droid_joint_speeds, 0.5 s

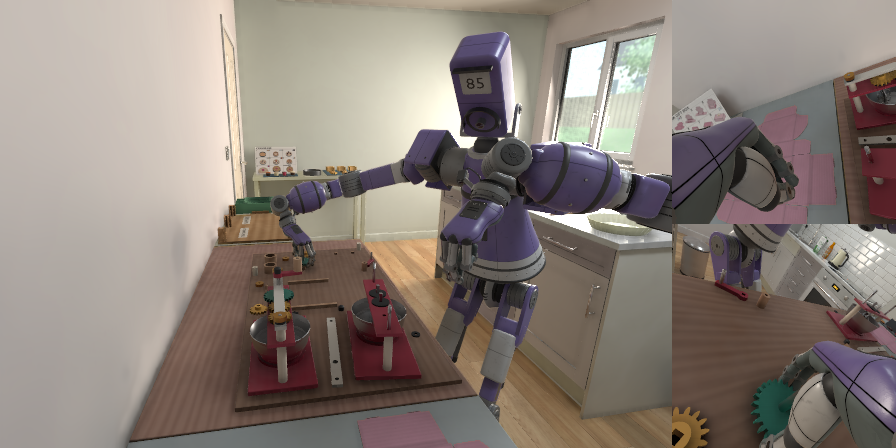R joints 56 69 -44 50 110 -96 -124, 354 -516 34, 0 -1 -100, -13 99 -1, 63, tips 16 9 125, 25 88 126, 5 87 125, -10 40 62. L joints 107 57 -74 110 65 -81 52, 531 220 274, 0 0 -100, -100 0 0, 0, tips 14 -41 124, 24 -50 125, 6 -50 125, -10 -41 61. Torso joints 487. Base. Camera 1086 544 542, -62 -73 -28, -76 65 0

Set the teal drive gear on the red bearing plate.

[0.00, 0.07, 0.03, 0.10, 0.03, -0.02, 0.07, 0.50, -0.001, -0.002, -0.001, 0.000, 0.000, 0.000, 0.001, -0.002, 0.000, 0.000, 0.001, -0.006, 0.00, 0.00, 0.00, 0.00, 0.00, 0.00, 0.00, 1.00, 0.000, 0.000, 0.000, 0.000, 0.000, 0.000, 0.000, 0.000, 0.000, 0.000, 0.000, 0.000, 0.000, 0.000, 0.000, 0.000]
